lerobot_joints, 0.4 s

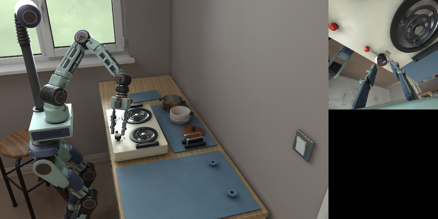R joints -46 44 -77 122 20 49 79, 350 -211 122, -22 -41 -89, 87 -49 1, 47. Torso joints 352. Base. Camera 268 -1572 1009, 21 84 -49, 97 -25 0
{"j1.pos": -45.5, "j2.pos": 44.3, "j3.pos": -77.2, "j4.pos": 121.7, "j5.pos": 20.5, "j6.pos": 49.0, "j7.pos": 78.6, "grip.pos": 34, "t1.pos": 352.5, "forward.pos": 0.0, "left.pos": 0.0, "turn_left.pos": 0.0}

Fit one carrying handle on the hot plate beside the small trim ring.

{"j1.pos": -45.2, "j2.pos": 40.3, "j3.pos": -75.6, "j4.pos": 119.2, "j5.pos": 16.3, "j6.pos": 44.7, "j7.pos": 69.6, "grip.pos": 19, "t1.pos": 352.4, "forward.pos": 0.0, "left.pos": 0.0, "turn_left.pos": 0.0}
